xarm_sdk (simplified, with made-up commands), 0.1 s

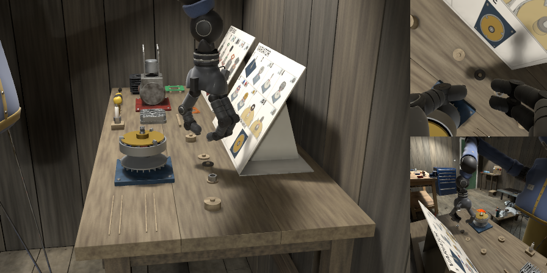R 736 -30 90, 0 0 -100, 80 -60 0, 36, tips 0 -30 159, 15 28 160, -15 28 160. Base. Camera 827 -1050 456, -9 94 -34, 100 9 0
arm.set_servo_cartesian([736.2, -29.9, 90.5, -179.7, 0.1, 53.2])
arm.set_gripper_position(200)
arm.move_thumb(0.0, -30.0, 159.0)
arm.move_index(15.2, 28.4, 159.9)
arm.move_middle(-15.2, 28.5, 159.7)
base.move(0.0, 0.0, 0.0)

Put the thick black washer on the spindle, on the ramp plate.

arm.set_servo_cartesian([740.3, -28.9, 51.8, -180.2, -0.4, 53.1])
arm.move_thumb(0.0, -30.0, 159.3)
arm.move_index(15.2, 28.6, 159.9)
arm.move_middle(-15.2, 28.6, 159.7)
